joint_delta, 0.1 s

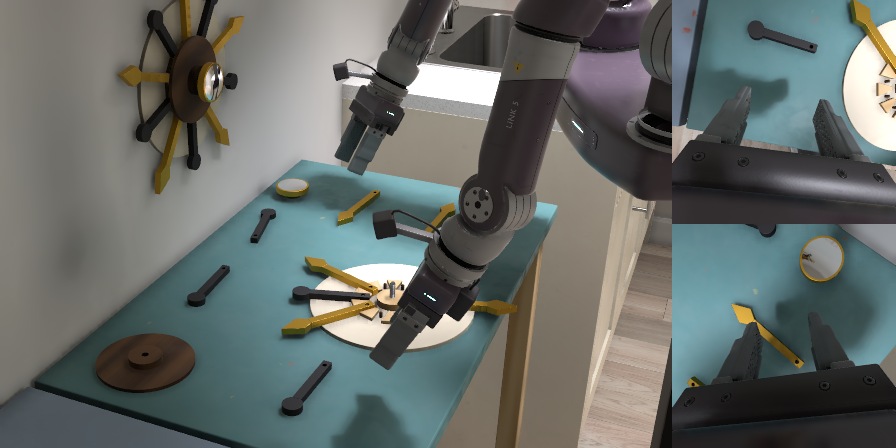R joints 32 13 94 50 76 23 56, 425 -322 901, 44 17 -88, 34 -94 -1, 52. L joints 26 2 91 73 -73 -22 -151, 390 260 919, 44 -18 -88, -36 -93 1, 70. Torso joints 834. Base. Camera 482 1223 1550, -2 -89 -45, -100 2 1

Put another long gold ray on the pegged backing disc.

R540542459524515560361500 L598574462459410402449500 B500500500
